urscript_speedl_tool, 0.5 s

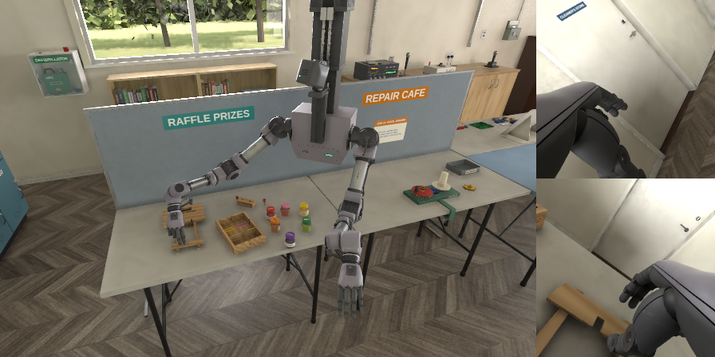R -432 978 1111, 5 98 -20, 26 -21 -94, 46, tips 15 16 125, 23 77 126, 5 78 125, -11 40 66, -27 37 59. L 240 898 673, -2 90 -44, 30 42 85, 96, tips 15 12 123, 26 -105 124, 5 -106 125, -16 -106 122, -40 -102 103. Base. Camera 1789, -1 50 86, 100 2 0

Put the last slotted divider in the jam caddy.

speedl(in_tool([0.001, -0.008, 0.053, 0.00, 0.00, 0.02]), a=5) # right
rq_move(133) # right
set_thumb([0.000, 0.000, 0.000]) # right
set_index([0.000, 0.000, 0.000]) # right
set_middle([0.000, 0.000, 0.000]) # right
set_ring([0.000, 0.000, 0.000]) # right
set_little([0.000, 0.000, 0.000]) # right
speedl(in_tool([0.000, 0.000, 0.000, 0.00, 0.00, 0.00]), a=5) # left
rq_move(0) # left
set_thumb([0.000, 0.000, 0.000]) # left
set_index([0.000, 0.000, 0.000]) # left
set_middle([0.000, 0.000, 0.000]) # left
set_ring([0.000, 0.000, 0.000]) # left
set_little([0.000, 0.000, 0.000]) # left
set_base([0.000, 0.000, 0.000])
